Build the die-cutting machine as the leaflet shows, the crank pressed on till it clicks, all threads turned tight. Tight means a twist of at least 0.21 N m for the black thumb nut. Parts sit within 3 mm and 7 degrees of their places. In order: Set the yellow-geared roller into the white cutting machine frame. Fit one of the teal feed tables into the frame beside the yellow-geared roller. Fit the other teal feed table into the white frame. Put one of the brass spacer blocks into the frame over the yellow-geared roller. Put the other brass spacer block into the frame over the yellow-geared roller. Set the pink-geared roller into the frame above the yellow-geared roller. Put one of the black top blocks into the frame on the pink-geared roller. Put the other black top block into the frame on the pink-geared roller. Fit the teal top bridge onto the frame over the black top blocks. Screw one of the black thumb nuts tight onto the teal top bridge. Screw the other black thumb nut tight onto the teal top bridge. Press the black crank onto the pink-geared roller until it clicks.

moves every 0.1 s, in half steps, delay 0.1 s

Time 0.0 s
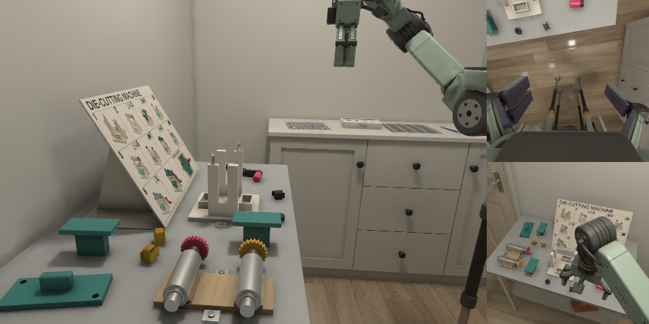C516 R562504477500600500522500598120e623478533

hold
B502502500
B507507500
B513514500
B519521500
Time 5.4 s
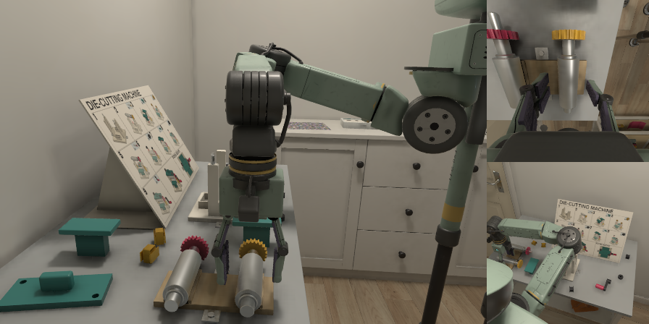C516 R504576364500600500600500493062e512506454

hold
hold
hold
hold
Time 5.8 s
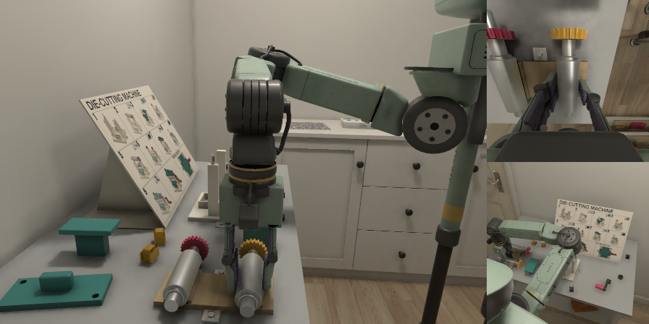C516 R504577364500600500600500493036e512507454

R500500500
hold
hold
R500478500
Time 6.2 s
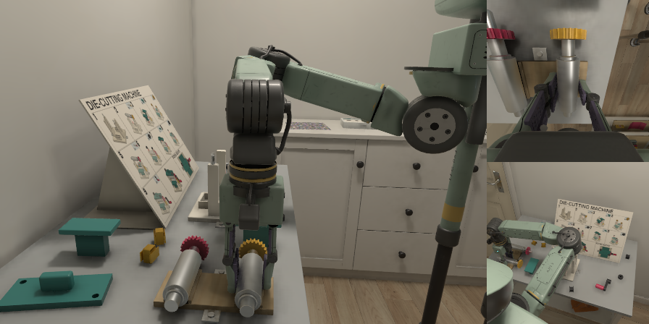C516 R504577364500600500600500493036e512507454

R500452500
R499420501
R500394506
R497390524
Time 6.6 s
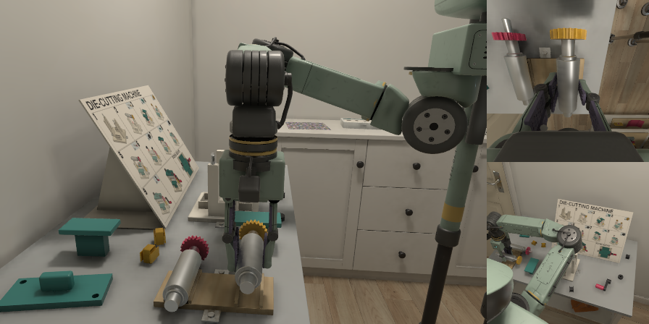C516 R504559365500600500600500493036e515500455

R493402547
R485430573
R482452592
R483468600
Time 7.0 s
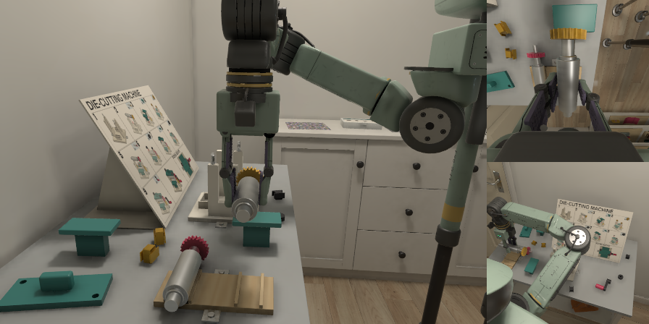C516 R501546383500600500600500493036e523495467

R483472603
R483474603
R483474606
R482476607
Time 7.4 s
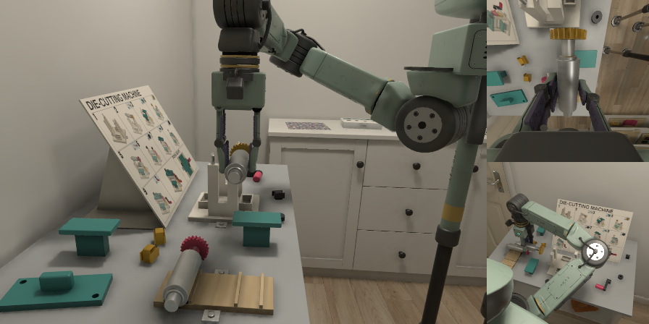C516 R498541403500600500600500493036e534497484

R481476604
R481474604500502500500
R483474606
R483480606e562490539
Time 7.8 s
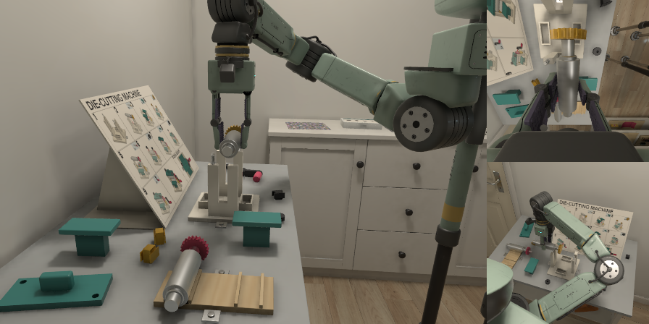C516 R494537426500600499600500492036e546501496

R483492600e558488534
R487516572e537508525
R491540543e518524519
R497540519e506522511
